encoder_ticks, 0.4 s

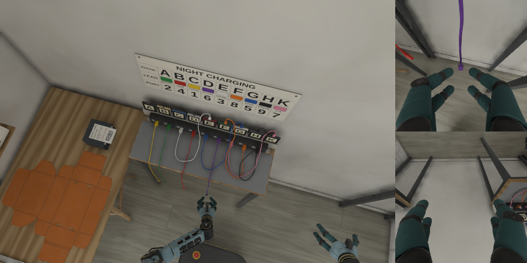R joints 27 76 21 132 -92 109 128, 390 -350 1056, 57 0 -82, 0 100 0, 112, tips 19 -66 131, 19 66 131, -19 66 131, -19 -66 131. L joints -1 18 -48 87 -37 -56 173, 439 146 518, 70 18 -69, 25 -97 0, 26, tips 19 21 131, 19 -21 132, -19 -21 131, -19 21 131. Torso joints 568. Base. Camera 249 139 2227, 32 10 -94, 28 -96 0
2354,2909,2292,3552,1001,3291,3506,112,19,-66,131,19,66,131,-19,66,131,-19,-66,131,2031,2258,1508,3033,1626,1411,4012,26,19,21,131,19,-21,132,-19,-21,131,-19,21,131,568,0,0,2048

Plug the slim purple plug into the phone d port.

2354,2909,2292,3551,1001,3291,3506,112,19,-66,131,19,66,131,-19,66,131,-19,-66,131,2023,2230,1539,2990,1577,1454,4025,26,19,21,131,19,-21,132,-19,-21,131,-19,21,131,568,0,0,2048
